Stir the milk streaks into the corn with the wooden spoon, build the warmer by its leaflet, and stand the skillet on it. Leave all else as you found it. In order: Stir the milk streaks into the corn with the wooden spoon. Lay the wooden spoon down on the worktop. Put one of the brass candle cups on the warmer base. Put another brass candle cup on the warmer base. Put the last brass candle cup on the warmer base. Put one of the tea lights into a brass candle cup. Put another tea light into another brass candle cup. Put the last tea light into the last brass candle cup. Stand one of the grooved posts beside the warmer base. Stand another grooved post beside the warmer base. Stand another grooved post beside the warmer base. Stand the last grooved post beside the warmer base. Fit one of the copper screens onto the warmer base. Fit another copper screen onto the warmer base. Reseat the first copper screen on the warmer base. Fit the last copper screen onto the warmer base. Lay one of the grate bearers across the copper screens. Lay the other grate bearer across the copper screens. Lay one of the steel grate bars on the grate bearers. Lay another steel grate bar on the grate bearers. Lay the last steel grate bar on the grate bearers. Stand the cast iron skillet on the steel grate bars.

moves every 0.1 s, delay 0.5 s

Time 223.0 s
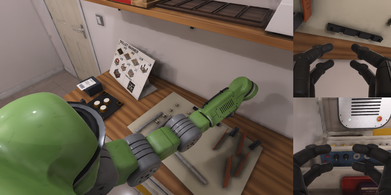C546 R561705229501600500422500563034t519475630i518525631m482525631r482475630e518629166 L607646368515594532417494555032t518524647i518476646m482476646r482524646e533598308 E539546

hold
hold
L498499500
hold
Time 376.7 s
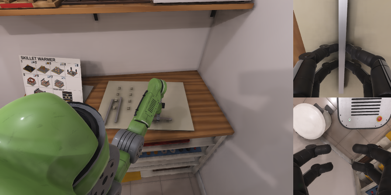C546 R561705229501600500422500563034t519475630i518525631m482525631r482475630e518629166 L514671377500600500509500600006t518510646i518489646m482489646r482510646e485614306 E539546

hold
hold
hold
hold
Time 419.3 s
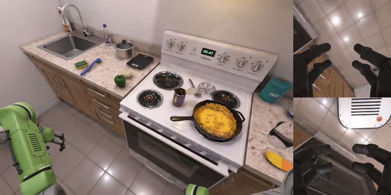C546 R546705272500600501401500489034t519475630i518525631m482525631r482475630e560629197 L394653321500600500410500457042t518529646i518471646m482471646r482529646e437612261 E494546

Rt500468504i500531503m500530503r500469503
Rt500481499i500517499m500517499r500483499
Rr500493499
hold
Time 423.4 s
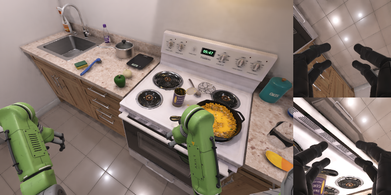C546 R538644327497597525403504476050t518467647i518533646m482533647r482467646e550627249 L394653321500600500410500457042t518529646i518471646m482471646r482529646e436612260 E494546

B476487470
B490493487
B502490497
B509479498
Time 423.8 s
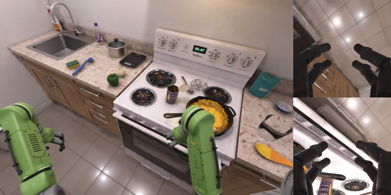C546 R539644326498597524403504476050t518467647i518533646m482533647r482467646e552626246 L395654319501600500410501457042t518529646i518471646m482471646r482529646e439612257 E494546

B512464495
B515453493
B516446492
B516443492
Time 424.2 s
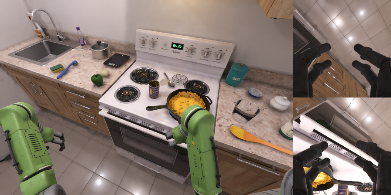C545 R537643329497597525403503476050t518467647i518533646m482533647r482467646e549627253 L393652322500600501410500457042t518529646i518471646m482471646r482529646e435612264 E494546

B515445492
B514452493
B512462494
B508475497
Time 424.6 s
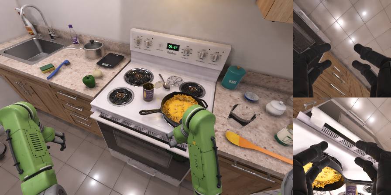C546 R540644327498597524403504476050t518467647i518533646m482533647r482467646e551627248 L396653321500600500410500457042t518529646i518471646m482471646r482529646e438612260 E494546

hold
hold
hold
hold
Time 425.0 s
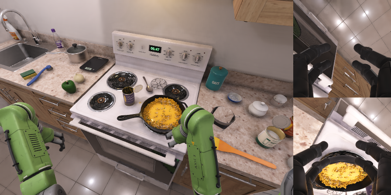C546 R537644327497597524403503476050t518467647i518533646m482533647r482467646e548626248 L393653320500600500410500457042t518529646i518471646m482471646r482529646e434612260 E494546

hold
hold
hold
hold
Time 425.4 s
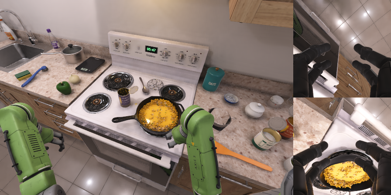C546 R538644327497597525403504476050t518467647i518533646m482533647r482467646e550626249 L394653321500600500410500456042t518529646i518471646m482471646r482529646e436612260 E494546

hold
hold
R500499510499500500500 L500488510502504501500
R501500525e497491524 L501478524503508502500e497496507
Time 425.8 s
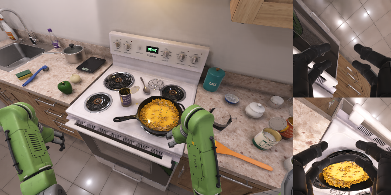C546 R538644327497597524403503476050t518467647i518533646m482533647r482467646e549626249 L394653321500600500410500457042t518529646i518471646m482471646r482529646e436612260 E494546

R502500539498500499500 L503479539504513504500
R502500548497500499500 L506486549505517504500
R503499552497500499500 L509492553507518504500e496496528
R504498553497500499500 L512496552507519504500
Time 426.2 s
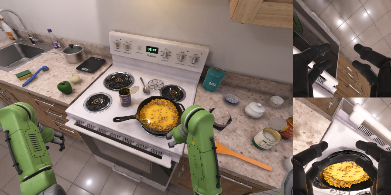C546 R538644329498597524403504476050t518467647i518533646m482533647r482467646e550626252 L394651323500600501409500459042t518529646i518471646m482471646r482529646e436611262 E494546

R506498551497500500500 L516498550507519505500
R509498550497500500500 L521498548507519505500
R513498549497500499500 L527499546507520504500
R515497546496500499500 L531499544506521504500
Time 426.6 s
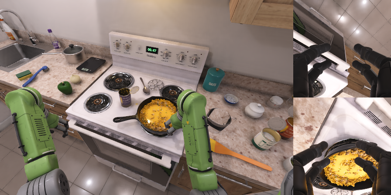C546 R539645348499598519403504476050t518467647i518533646m482533647r482467646e547621270 L396645342495600508402497480042t518529646i518471646m482471646r482529646e433609273 E494546

R517498539496500500500 L536499541504522504500
R519498530496500500500 L541499536503522503500
R519499520496500500500 L546499528502522503500
R519500513497500500500 L550499521501523503500
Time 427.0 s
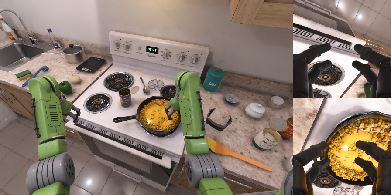C546 R542645370500599512403503475050t518467647i518533646m482533647r482467646e547614292 L404645364493598518401491509042t518529646i518471646m482471646r482529646e434608284 E494546

R514503507498500500500 L552499513499524502500
R509505503499500500500 L554499506497524502500
L554499497496523502500
R500500499 L553499490495523502500
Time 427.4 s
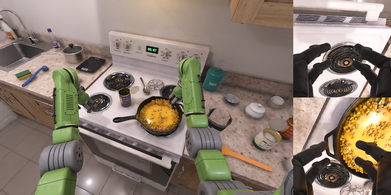C546 R550645383500600503403501475050t518467647i518533646m482533647r482467646e550605307 L421645380495597523409486540042t518529646i518471646m482471646r482529646e440605292 E494546

Re499484499 L551499483493523502500e520489499
L550499478492523502500
L546501473491522501500
L542504470491521501500
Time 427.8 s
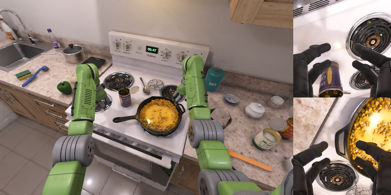C546 R553646386500600500403500475050t518467647i518533646m482533647r482467646e551604311 L444645383499598520430485570042t518529646i518471646m482471646r482529646e448603296 E494546

L532507475492517501500
L521510482494511501500
L510507490497506500500
hold
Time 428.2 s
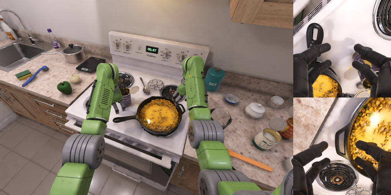C546 R553646386500600500403500475050t518467647i518533646m482533647r482467646e551604311 L466645375501600509458492590042t518529646i518471646m482471646r482529646e457599294 E494546

hold
hold
hold
hold
